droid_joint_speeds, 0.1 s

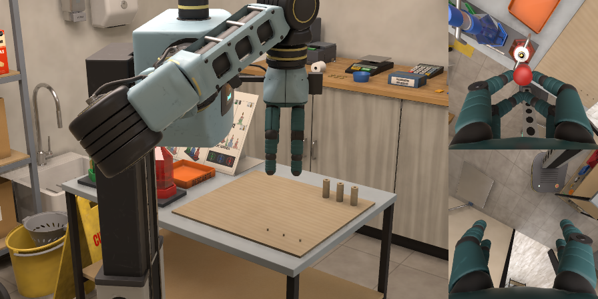R joints 107 104 -69 142 -62 115 134, 240 -340 512, 0 0 -100, 0 100 0, 112, tips 19 -66 131, 19 66 131, -19 66 131, -19 -66 131. L joints -52 -1 105 102 54 -103 91, -173 572 293, 0 9 -100, 100 1 0, 21, tips 18 18 130, 19 -19 131, -19 -4 125, -19 6 126. Torso joints 885. Base. Camera 257 -1265 839, -11 94 -33, 99 11 -1

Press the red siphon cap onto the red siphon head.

[0.00, 0.00, 0.00, 0.00, 0.00, 0.00, 0.00, 0.00, 0.000, 0.000, 0.000, 0.000, 0.000, 0.000, 0.000, 0.000, 0.000, 0.000, 0.000, 0.000, 0.00, 0.00, 0.00, -0.02, 0.00, 0.01, -0.01, 0.95, 0.000, 0.000, 0.000, 0.000, 0.000, 0.000, 0.000, 0.000, 0.000, 0.000, 0.000, 0.000, 0.000, 0.000, 0.000, 0.00]
